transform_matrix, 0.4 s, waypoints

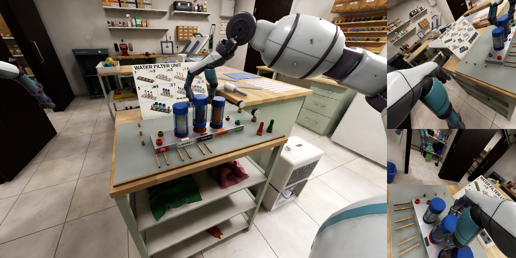R 646 -447 191, 0 1 -100, 93 36 0, 50, tips 22 23 153, 34 93 155, 9 94 154. L 797 49 226, 0 -1 -100, -65 76 -1, 119, tips 21 14 152, 30 -130 154, 6 -130 154. Camera 246 -59 390, 64 -56 -52, -66 -75 0
right matrix: -0.362 0.932 -0.002 0.646 0.932 0.362 0.006 -0.447 0.007 0.001 -1.000 0.191; gripper: 0.050; thumb: 0.022 0.023 0.153; index: 0.034 0.093 0.155; middle: 0.009 0.094 0.154
left matrix: -0.757 -0.654 0.001 0.797 -0.654 0.757 -0.011 0.049 0.006 -0.009 -1.000 0.226; gripper: 0.119; thumb: 0.021 0.014 0.152; index: 0.030 -0.130 0.154; middle: 0.006 -0.130 0.154

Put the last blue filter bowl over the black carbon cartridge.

right matrix: -0.361 0.932 -0.001 0.646 0.932 0.361 0.007 -0.448 0.006 0.002 -1.000 0.186; gripper: 0.036; thumb: 0.024 0.049 0.148; index: 0.033 0.079 0.152; middle: 0.009 0.081 0.151
